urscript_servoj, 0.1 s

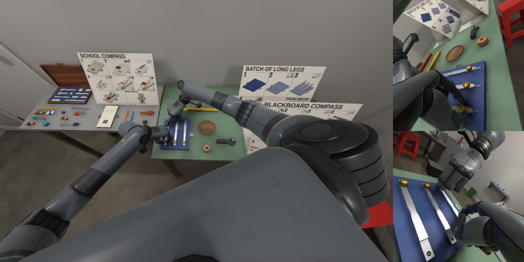R joints 39 27 -41 62 92 -69 -82, 565 -87 20, -2 15 -99, -14 98 15, 0, tips 35 77 94, 30 110 121, 6 40 65, -13 38 59. L joints 24 36 -54 104 56 -53 -28, 455 14 33, 0 0 -100, -18 98 0, 9, tips 17 -28 124, 25 -65 125, 6 -44 74, -13 -41 66. Torso joints 740. Base. Head -24 61. Camera 109 -26 696, 44 -19 -88, -40 -92 0
servoj([0.6816, 0.4686, -0.7140, 1.0793, 1.5992, -1.2107, -1.4368]) # right
rq_move(255) # right
set_thumb([0.035, 0.077, 0.094]) # right
set_index([0.030, 0.110, 0.121]) # right
set_middle([0.006, 0.040, 0.065]) # right
set_ring([-0.013, 0.038, 0.059]) # right
servoj([0.4128, 0.6276, -0.9508, 1.8096, 0.9719, -0.9284, -0.4821]) # left
rq_move(230) # left
set_thumb([0.017, -0.028, 0.124]) # left
set_index([0.025, -0.065, 0.125]) # left
set_middle([0.006, -0.044, 0.074]) # left
set_ring([-0.013, -0.041, 0.066]) # left
set_torso([0.740])
set_base([0.000, 0.000, 0.0000])
set_head([-0.4130, 1.0726])

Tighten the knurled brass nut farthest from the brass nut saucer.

servoj([0.6827, 0.4664, -0.7209, 1.0763, 1.5895, -1.2055, -1.4338]) # right
set_index([0.031, 0.106, 0.122]) # right
servoj([0.4138, 0.6280, -0.9507, 1.8059, 0.9764, -0.9276, -0.4874]) # left
rq_move(250) # left
set_thumb([0.017, -0.034, 0.124]) # left
set_index([0.025, -0.059, 0.125]) # left
set_base([0.000, 0.000, 0.0001])
